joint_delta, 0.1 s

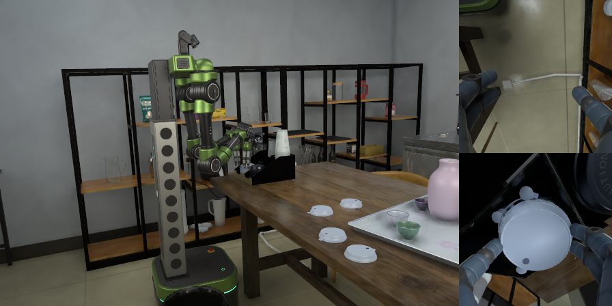R joints -30 -6 129 18 -87 156, 383 -5 846, 0 0 -100, -52 -86 0, 77, tips 0 -47 146, 12 47 147, -12 47 147. L joints 16 -1 113 -36 -91 -123, 444 390 784, 0 0 -100, 17 98 0, 88, tips 0 53 146, 12 -52 147, -12 -52 147. Torso joints 549. Base. Camera -363 -1942 1276, 31 94 -17, 95 -32 -5

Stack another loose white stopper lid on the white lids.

R499499497499505500485t500509500i500492500m500493500 L500500500500500500501t500500500i500500500m500500500 B500500500
